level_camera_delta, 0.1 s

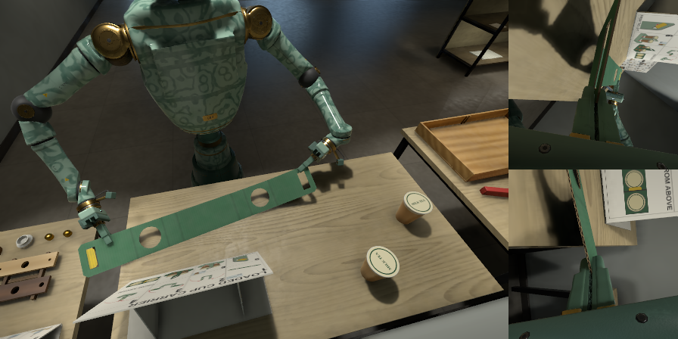R -508 779 333, 57 43 -70, 21 -90 -39, 1. L 180 724 604, -75 45 -49, -17 -84 -52, 1. Base. Camera 826, -1 77 64, 100 1 0

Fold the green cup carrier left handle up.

R502482496484495508499 L495486502491503489499 B500500500
